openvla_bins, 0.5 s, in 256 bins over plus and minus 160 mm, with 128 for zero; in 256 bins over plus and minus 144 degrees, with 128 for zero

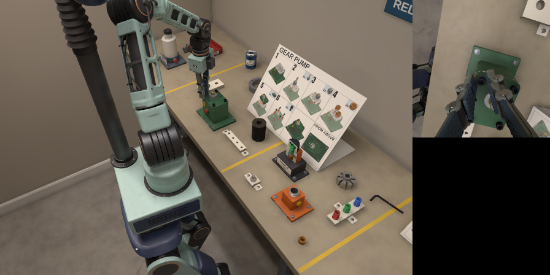R -9 -186 1353, 6 70 71, 50 -64 59, 19. Base. Camera 1805, -6 -70 -71

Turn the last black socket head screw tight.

128 129 127 126 104 104 0 128 128 128
